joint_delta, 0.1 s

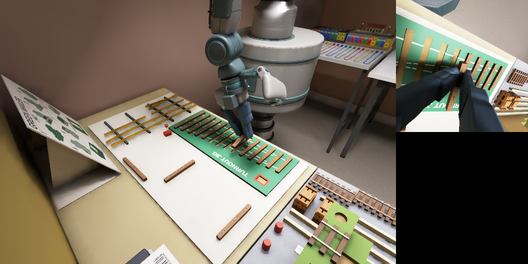R joints -22 48 131 90 22 -83, 351 234 739, -12 36 -93, -25 89 38, 8. Torso joints 172. Base. Camera 744 575 1126, -43 -67 -60, -83 56 -2

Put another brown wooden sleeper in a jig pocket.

R499505527635503420498 B500500500
